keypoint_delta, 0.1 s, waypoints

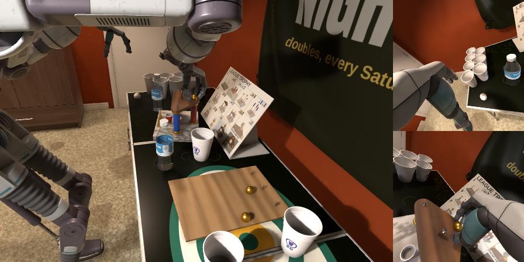R 8 447 1055, 2 100 0, 72 -1 70, 35, tips 22 31 153, 34 86 155, 9 86 154. L -417 340 1364, 1 100 2, -69 3 -72, 119, tips 21 14 152, 30 -130 154, 6 -130 154. Base. Camera 624, 2 52 86, 100 -5 0

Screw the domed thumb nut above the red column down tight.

R503500497517500485475500522t500499500i500500499m500500500 L500499500499500501500501500 B500500500
